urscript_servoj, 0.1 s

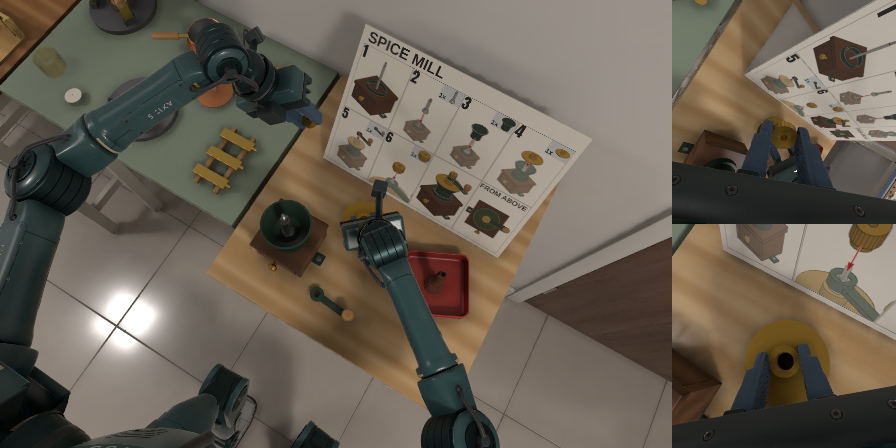R joints 62 15 -73 72 -125 59 12, 598 7 26, 39 35 -85, 67 -74 0, 31. L joints 83 31 -66 66 -93 77 57, 644 158 221, 30 -41 -86, 36 -79 50, 25. Torso joints 418. Base. Camera 304 -106 927, 27 17 -95, 52 -86 0
servoj([1.0788, 0.2695, -1.2706, 1.2592, -2.1833, 1.0228, 0.2125]) # right
rq_move(183) # right
servoj([1.4422, 0.5495, -1.1531, 1.1462, -1.6191, 1.3517, 0.9990]) # left
rq_move(198) # left
set_torso([0.418])
set_base([0.000, 0.000, 0.0000])

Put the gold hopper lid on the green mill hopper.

servoj([1.1348, 0.2876, -1.2455, 1.3214, -2.1518, 1.0996, 0.2360]) # right
rq_move(207) # right
servoj([1.4421, 0.5504, -1.1528, 1.1479, -1.6189, 1.3517, 0.9998]) # left
rq_move(219) # left
